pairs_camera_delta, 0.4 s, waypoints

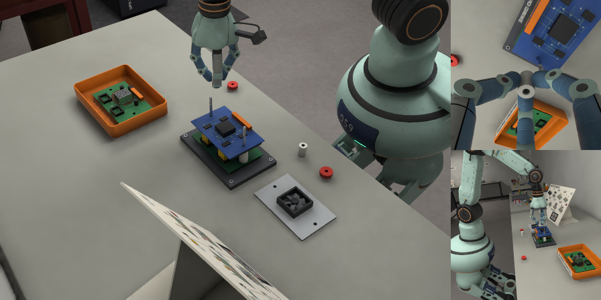R -20 -151 975, 0 71 71, -81 42 -42, 13, tips 0 -14 146, 14 8 146, -11 6 146. Base. Camera 732, 0 -71 -70

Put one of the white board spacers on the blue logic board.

position x=-12 y=+17 z=-6 rotation rx=-0.3 ry=-0.1 rz=+0.0 grip=-12 thumb thumb_x=+0 thumb_y=+8 thumb_z=-4 index index_x=-11 index_y=-7 index_z=-6 middle middle_x=+10 middle_y=-5 middle_z=-6
